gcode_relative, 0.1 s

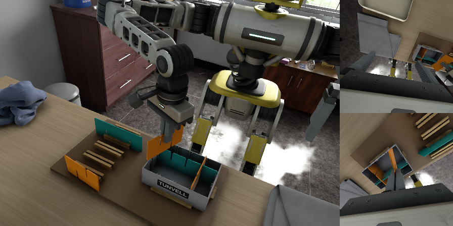R 448 -148 901, 0 0 -100, -44 -90 0, 2. L 509 176 1080, 0 0 -100, 0 -100 0, 110. Base. Camera 858 -4 1311, -75 -26 -61, -39 92 9

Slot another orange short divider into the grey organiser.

T1 G91 G1 X-1.6 Y15.9 Z-0.1 A0.0 B0.2 C6.7 S0.0
